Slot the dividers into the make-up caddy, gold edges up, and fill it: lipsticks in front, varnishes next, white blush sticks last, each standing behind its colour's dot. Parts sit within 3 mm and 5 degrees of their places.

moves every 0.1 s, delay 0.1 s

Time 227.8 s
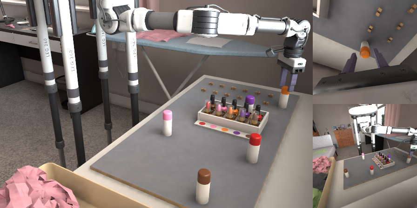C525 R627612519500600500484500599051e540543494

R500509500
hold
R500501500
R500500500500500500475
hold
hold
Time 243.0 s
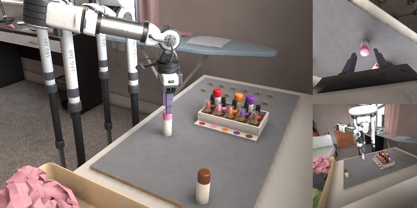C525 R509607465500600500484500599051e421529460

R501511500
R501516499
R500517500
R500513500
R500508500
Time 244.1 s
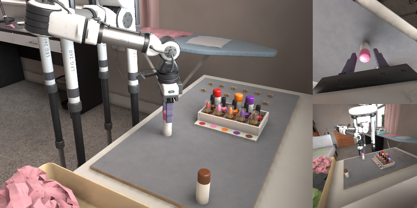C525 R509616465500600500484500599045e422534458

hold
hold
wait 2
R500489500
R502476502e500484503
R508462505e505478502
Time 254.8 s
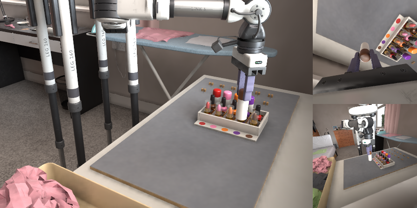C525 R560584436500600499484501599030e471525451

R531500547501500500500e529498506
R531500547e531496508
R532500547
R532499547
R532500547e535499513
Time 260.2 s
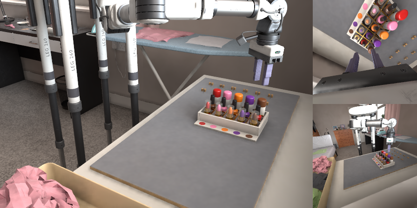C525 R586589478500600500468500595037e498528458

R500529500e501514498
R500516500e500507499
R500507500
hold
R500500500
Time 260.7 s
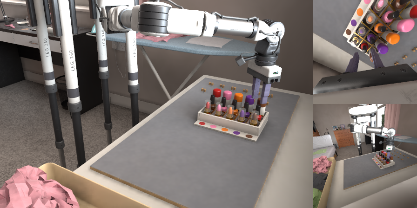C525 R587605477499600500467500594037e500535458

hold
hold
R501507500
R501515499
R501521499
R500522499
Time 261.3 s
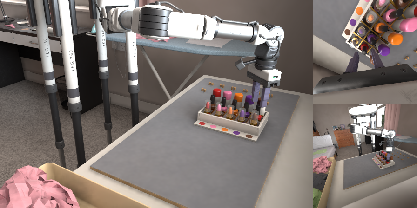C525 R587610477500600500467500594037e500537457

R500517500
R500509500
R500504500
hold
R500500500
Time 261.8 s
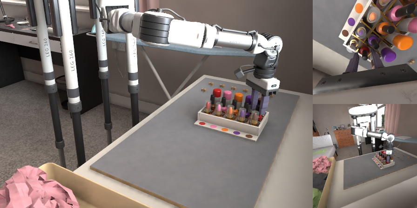C525 R587616477500600500467500594037e501541457

R500499500500500500475
hold
R500500500
Re499497500
hold
hold
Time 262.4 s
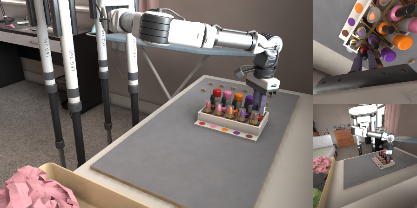C525 R587616477500600500467500594016e501540457

hold
R500500500500500500494
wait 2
R500490500
R500477500
R500463500e497481501
R500454500e496475502
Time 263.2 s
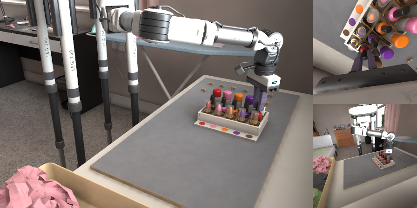C525 R587611477500600500467500594016e500538457

R497453498e494475502
R493457495e489478500
R481470487e479484495
R469484478e467490490
R461495471e460495488
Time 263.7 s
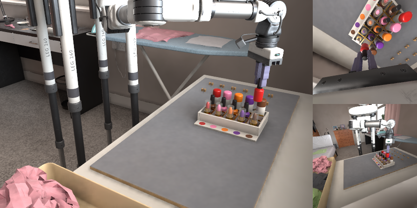C525 R583589474500600500467500594016e495526457

R459501470e458498489
R459507471
R461514472
R467526476e467512493
R475536482e477514495
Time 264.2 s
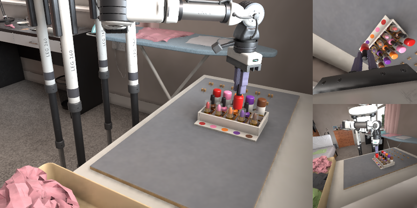C525 R562591459500600500467500594016e472527451

R486540490e489518496
R495539496e498519497
R499529500
R500516500
R500506500
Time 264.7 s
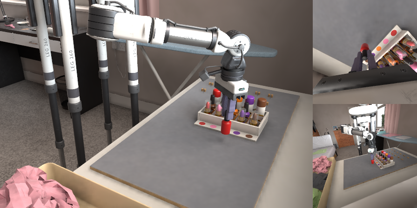C525 R555610453500600500467500594016e466536449

R500502500
hold
hold
hold
R500503500
R499508500500500499500
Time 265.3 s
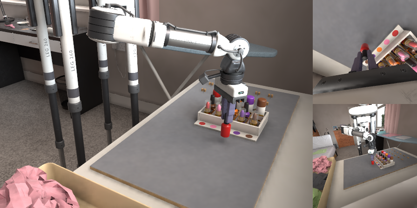C525 R555612453500600500467500594016e467537449

R499512500
R499513500
R500510500
R501506500499500500515
hold
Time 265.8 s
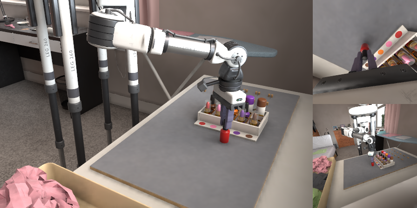C525 R555617453501600500467500594016e466540448

R500500500500500500500
hold
hold
hold
hold
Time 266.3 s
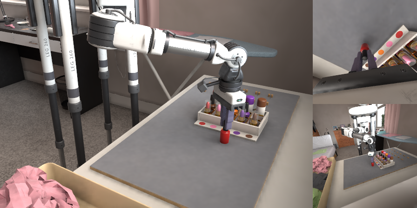C525 R555618453501600500467501594017e466540448

hold
hold
hold
R500488500
R500475501e497485501
R500465503e496480502
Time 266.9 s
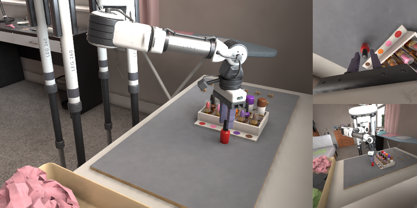C525 R555616453501600500467501594031e466540448

R499464508500500500505e498479503
R498475524e500483503
R497489541e502489502
R496497552e505495501
R496500555501500501500e509495501
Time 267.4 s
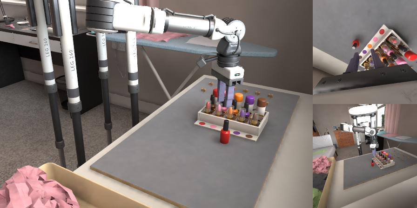C525 R554602466501600499467501594036e465530450

R496500556e514494502
R496501555e518495503
R496503551e519497503
R497505543
R498508526
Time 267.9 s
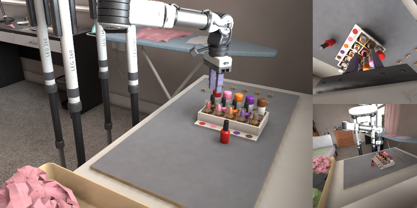C525 R552602494500600499467501594036e473528451

R499510509
hold
R500502500
hold
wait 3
R501507499
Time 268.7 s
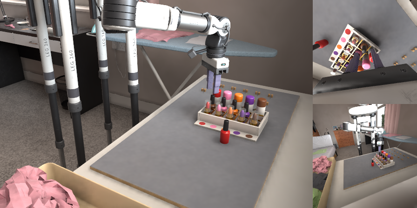C525 R551605499500600500467500594036e476529451

R502515498
R502521499
R500522500e504509499
R500516500
R500509500
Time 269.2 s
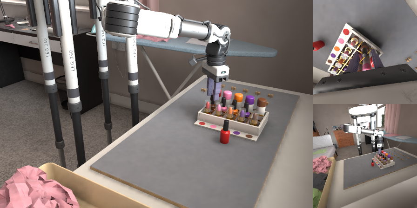C525 R552613498500600500467500594036e478533451

hold
hold
R500500500500500501475
hold
R500500500500500500500
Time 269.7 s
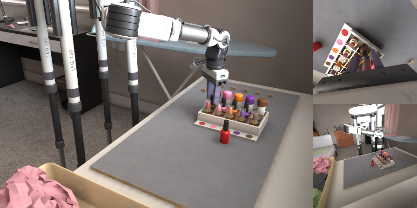C525 R552616498500600500467500594036e479534451

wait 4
R500500500500500500495
hold
hold
R500490500
R500478500
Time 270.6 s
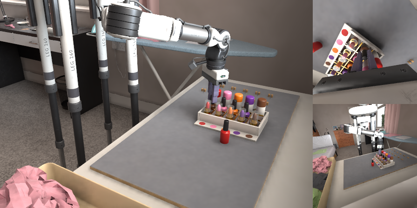C525 R552616498500600500467500594016e479534451

R500465500e494481502
R501457499e494476504
R508454495e498477505
R516457490e505482506
R527467484e512489505
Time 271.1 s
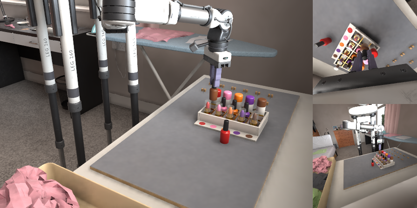C525 R553597497500600500467500594016e476525452

R535478479e520497505
R541488476e524501505
R543495474e527504506
R543498474e531506508
R542501474e531507509
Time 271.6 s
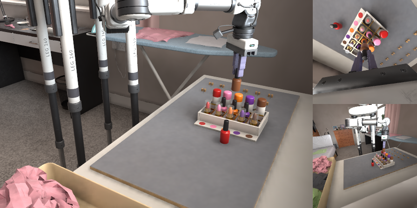C525 R571586487499600501467499594016e487523455

R536507477499500499500
R528513482
R516515490
R506512497
R500507500
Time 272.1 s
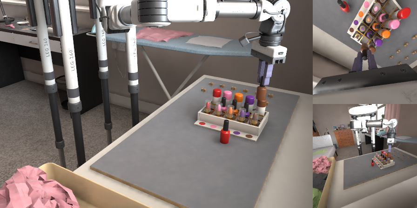C525 R588590477499600500467499594016e500529459

R499503500
hold
hold
hold
R498509500
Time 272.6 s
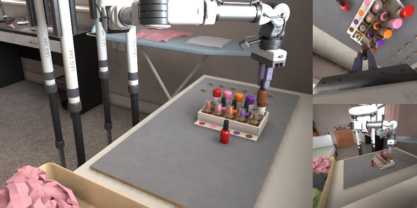C525 R588592477500600500467500594016e500530459

R497521500e496507497
R497535500e499514497
R499543501500500499500e501520497
R500543501e503522498
R500535500e503518499
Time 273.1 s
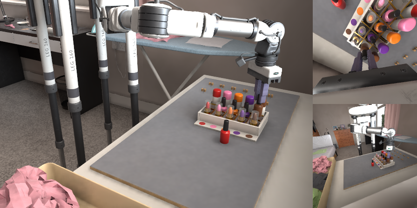C525 R587608477500600500467500595016e500535457

R500521500e502509500
R500509500500500500510e501504500
R500502500500500500508
hold
hold
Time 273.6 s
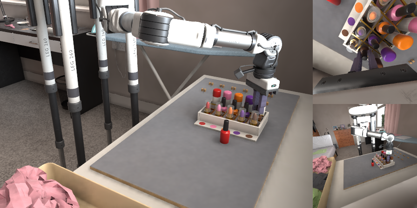C525 R587616477501600500467500594025e500540457

hold
hold
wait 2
R500490500
R499479499
R495467497
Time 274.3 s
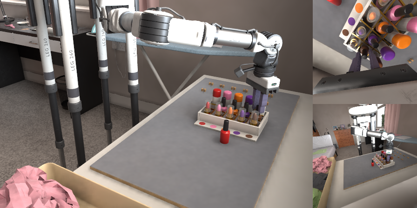C525 R587613477501600500467500594024e500540457

R490461493500500500512e486478497
R478468485e477478494
R467480476
R461491471
R459498471500500501500e459496490
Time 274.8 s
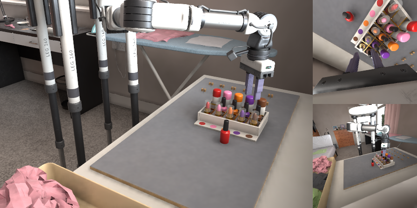C525 R576598469501600500467500595036e490531454

R459503471e459498492
R461506472e460500494
R468514477
R477522484
R489521492
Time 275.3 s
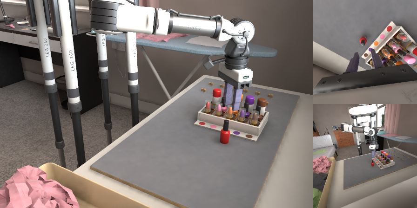C525 R557602455500600500467500594036e468531450

R497514497
R500507500
hold
hold
hold
R500507500
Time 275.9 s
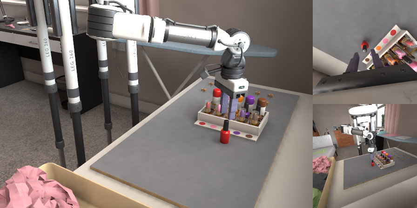C525 R555608453500600500467500595036e466535449

R499515500
R499521500e502509499
R500521500e501509499
R500516500e501508499
R500509500e501503500
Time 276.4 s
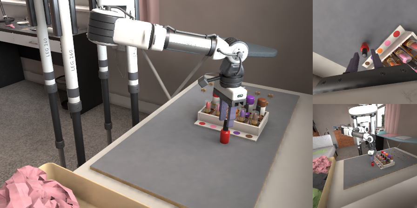C525 R555615454500600500467500594036e467539448

R500504500
hold
hold
R500500500500500500476
hold
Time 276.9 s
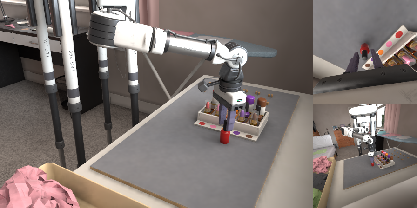C525 R555618454500600500467500594036e467540448

hold
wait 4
R500500500500500500494
hold
hold
R500487500
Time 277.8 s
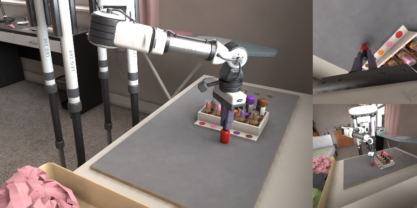C525 R555618454500600500467500594016e467540448

R500473502
R499460507e496479502
R499452514e497473504
R499452525e498472505
R497460536e500477505
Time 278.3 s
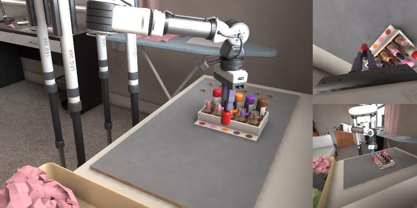C525 R555600458500600499467501595016e465531449

R496472545e504480505
R496483551e506485504
R496492555e512490504
R496498555e514493503
R496503552e517495503
